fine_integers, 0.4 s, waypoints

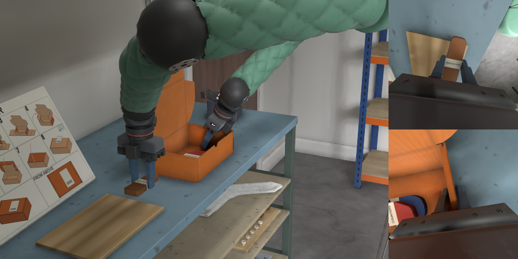R 777 92 23, 49 6 -87, 25 -97 7, 23. L 624 516 86, 0 0 -100, -98 -22 0, 36. Base. Camera -386 1430 724, 63 -69 -35, -75 -67 -2
77695,9166,2276,30014,4051,8035,2253,62387,51569,8573,-24531,19599,20,3581,0,0,0

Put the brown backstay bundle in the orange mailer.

77785,9036,1861,30010,4045,8177,2253,67393,36666,11474,-24628,19500,31,0,-5,2,4
